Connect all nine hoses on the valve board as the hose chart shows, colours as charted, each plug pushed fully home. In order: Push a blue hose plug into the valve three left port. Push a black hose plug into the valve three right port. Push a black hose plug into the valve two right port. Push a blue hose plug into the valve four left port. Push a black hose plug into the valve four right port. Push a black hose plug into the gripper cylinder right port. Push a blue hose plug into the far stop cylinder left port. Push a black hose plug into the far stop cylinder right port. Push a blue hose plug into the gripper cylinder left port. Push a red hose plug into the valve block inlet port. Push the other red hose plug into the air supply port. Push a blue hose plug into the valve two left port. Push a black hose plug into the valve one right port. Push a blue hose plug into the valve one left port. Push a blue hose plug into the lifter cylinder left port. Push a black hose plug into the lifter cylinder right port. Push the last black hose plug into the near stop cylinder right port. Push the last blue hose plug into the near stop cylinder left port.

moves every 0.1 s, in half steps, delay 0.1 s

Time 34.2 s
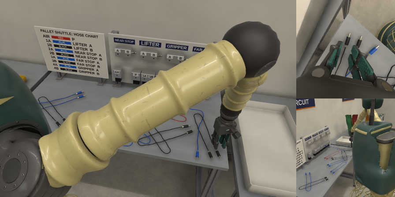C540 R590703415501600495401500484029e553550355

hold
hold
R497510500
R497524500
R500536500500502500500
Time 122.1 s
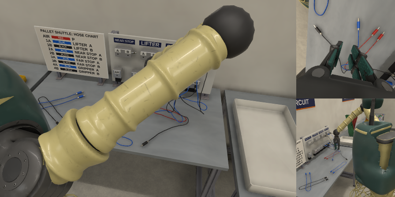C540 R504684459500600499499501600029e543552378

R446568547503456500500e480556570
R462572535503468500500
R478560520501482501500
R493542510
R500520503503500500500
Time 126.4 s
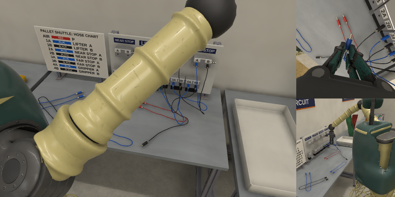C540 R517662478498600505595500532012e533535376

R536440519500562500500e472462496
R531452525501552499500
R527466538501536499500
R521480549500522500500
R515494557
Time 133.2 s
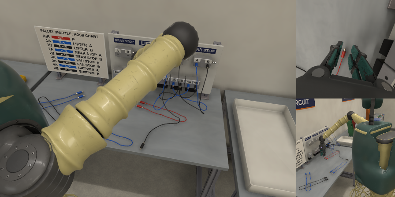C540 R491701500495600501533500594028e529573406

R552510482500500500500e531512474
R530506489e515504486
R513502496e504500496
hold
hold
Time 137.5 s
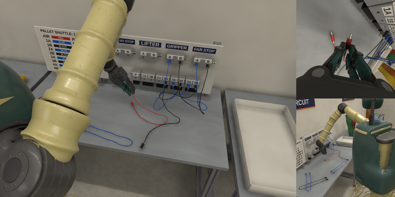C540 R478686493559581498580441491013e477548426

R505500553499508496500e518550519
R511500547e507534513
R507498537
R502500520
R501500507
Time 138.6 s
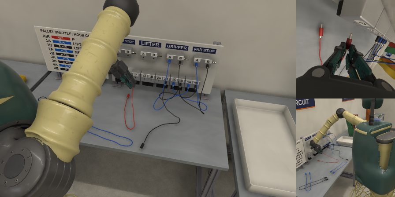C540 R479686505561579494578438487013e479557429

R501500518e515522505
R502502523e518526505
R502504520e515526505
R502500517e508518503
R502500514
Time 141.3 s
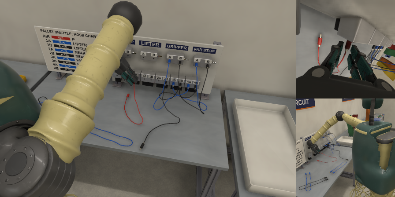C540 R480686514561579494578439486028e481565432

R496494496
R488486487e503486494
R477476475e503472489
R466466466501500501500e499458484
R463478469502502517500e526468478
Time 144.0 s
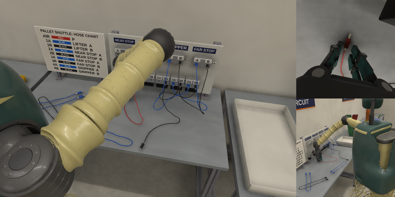C540 R470713507512599497597488479028e510584423

Re500500500
hold
hold
hold
R500498500500500500472
hold
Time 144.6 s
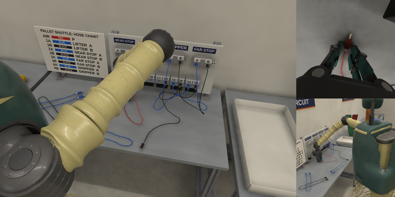C540 R470713507511599498597488479026e510584423

hold
hold
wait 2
R500490500
R500474500
R492454497500500494500e496468496
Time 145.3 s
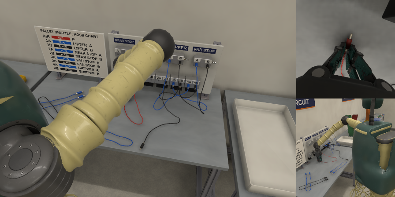C540 R470712507511599498597488479013e510582423

R483440491498498489500
R467434482497498479500
R446440471496498466500
R429446464493496454500e374428537
R422448460491494449500e360442536
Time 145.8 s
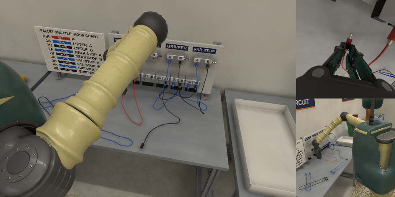C540 R461696502531595497593469481013e492564427

R430452474492496453500e381476533
R448462499495496462500e420510528
R472478526495498474500e465540524
R497492547499500487500e509564519
R508500553e523564514
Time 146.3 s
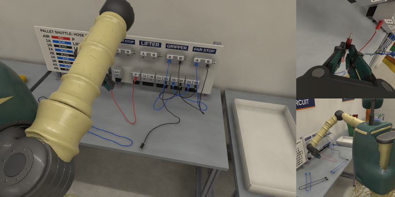C540 R448686502561579494578439487013e476568434

R511502544e509542510
R506500530
R501500513
hold
hold
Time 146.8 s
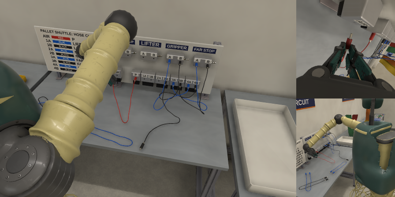C540 R449686510561579494578438486013e477573435

R500500500
hold
hold
hold
hold
hold
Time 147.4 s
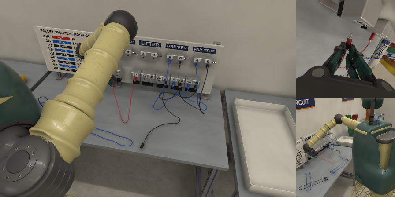C540 R449686510561579494578438486013e477573435

R501500510
R501502518
R500502521
R500502521
R502500520
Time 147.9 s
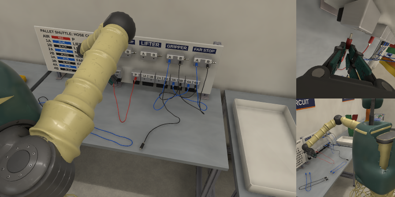C540 R449687514561579494578438486013e475576437

R504500516
R502500514
R502500514
hold
hold
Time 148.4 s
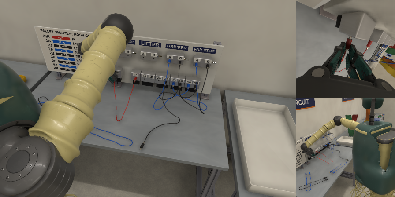C540 R450686518561579494577438486013e473577437

hold
hold
hold
R502502509e501508501
R504502516e498514504
R503502521e503520503
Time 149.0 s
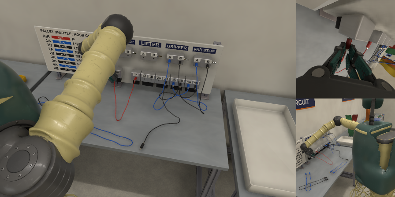C540 R450686518561579493577438486013e473578438

R505502523e508524503
R505502517
R504504513
R501504504e511504498
R500502497e517506498
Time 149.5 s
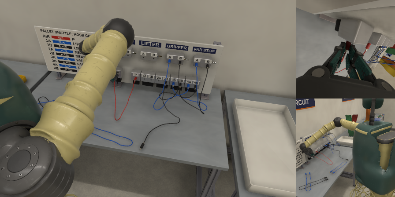C540 R450686520562579493577438486013e475582438

R500502497
R500502497
hold
hold
R500502497500500500515
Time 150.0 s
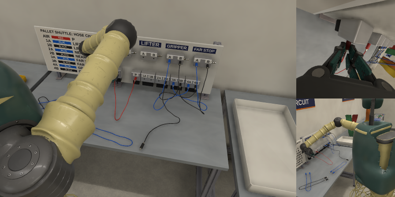C540 R450686520561579494578438486013e476582437

hold
hold
hold
R495494494
R486486485
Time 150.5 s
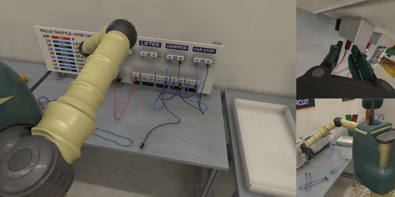C540 R450686519561579494578438486028e477581437

R478476476
R472470469e503474494
R466470457498492504500e516466488
R464478443500480508500e532456479
R468494429501466516500e558454469
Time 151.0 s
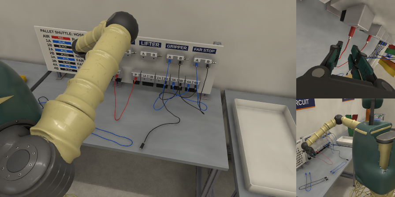C540 R442680509560580499580441492028e480572434

R472508417499452525500e582460460
R476518408496444528500e597472452
R473522403493440531500e604488448
R473522400489438529500e601500448
R473522400487438528500e597510449
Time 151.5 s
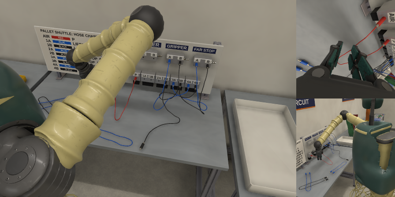C540 R435684484533592520584462538028e504565422

R473524400483438526500e587520453
R475524398479438525500e578526455
R475526401478440523500e570534461
R476530406477442519500e555536471
R479542418478450515500e537542485
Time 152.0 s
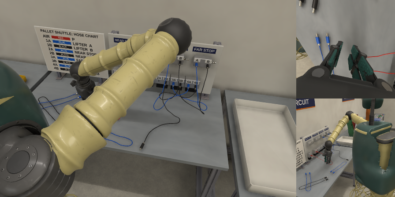C540 R428691457502599512554489583028e523572411

R484556438483462511500e520548498
R490558460487476507500e508546506
R495544483493488504500e504536507
R497528494
hold
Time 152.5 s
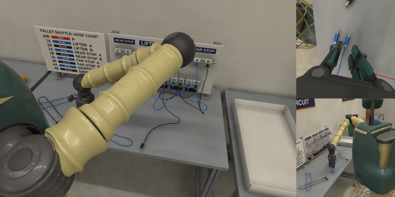C540 R426703447495600502536500593028e525582412

hold
hold
R500500500
hold
R500500500
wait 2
R500512500
R501524501
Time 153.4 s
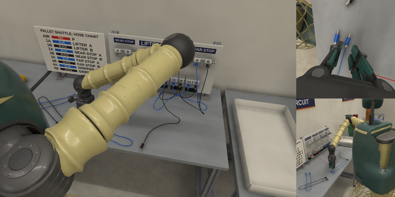C540 R426703447495600502536500593028e525583412

R501536501e498526507
R501540501e497530508
R501536499e500526506
R503524500e500520503
R500512500e496508504
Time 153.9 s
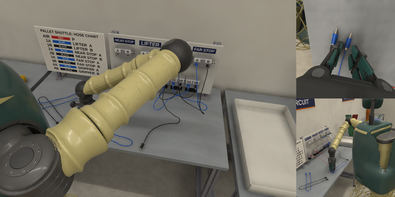C540 R426713447495600502536500593028e525589414

R499504499e497500503
Re500502500
hold
hold
hold
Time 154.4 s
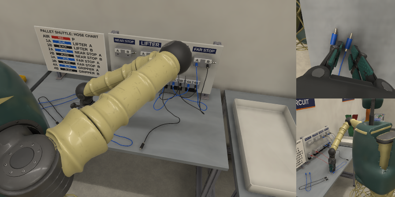C540 R426714447495600502536500593028e525590414

hold
R500500500500500500472
hold
hold
hold
hold
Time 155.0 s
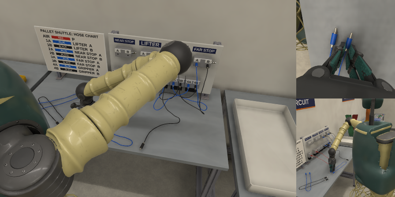C540 R426714447495600502536500593013e525590414

hold
R500490500
R500474500
R504454507500504500500e506470489
R511440517500510500500e509462483
R523438531500520500500e515462478
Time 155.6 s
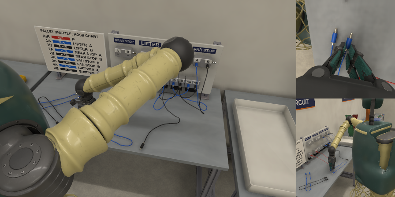C540 R427705449495600502540500592013e526583412

R536446548500530500500e517470477
R548450567500540500500e521478475
R557450580500548500500e521480475
R567446585500554500500e517474477
R574448581503556497500e512470478
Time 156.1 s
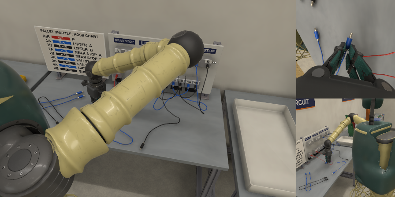C540 R441690467496600504572500569013e532576405

R588458558507556490500e510458475
R604474519512554478500e508446471
R617488488515550470500e506440468
R620500474514544465500e498444474
R620506480510540461500e489458491
